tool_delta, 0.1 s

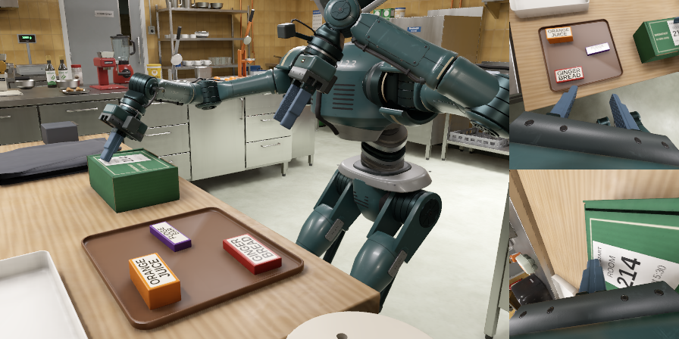R -374 272 1043, -40 79 -47, 52 62 59, 0. L 54 137 795, -51 86 -7, -13 0 99, 60. Base. Camera 372, 0 28 96, 100 1 0

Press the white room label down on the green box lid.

R500506508499500500500 L500500501 B500500500
